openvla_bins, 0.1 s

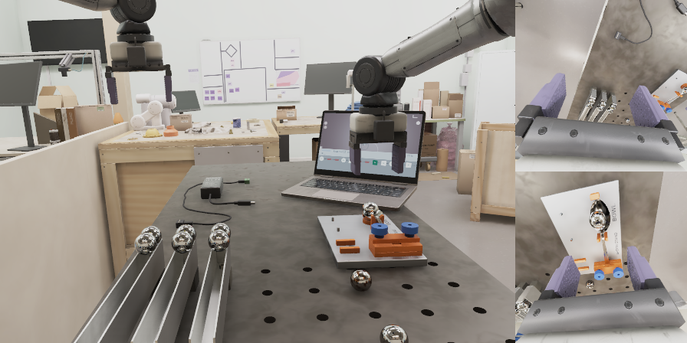R 232 -10 774, 4 97 22, 100 -4 0, 70. L -233 -150 795, 4 97 22, 97 -9 22, 94. Base. Camera 1262, -4 -97 -22

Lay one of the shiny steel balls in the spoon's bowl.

done
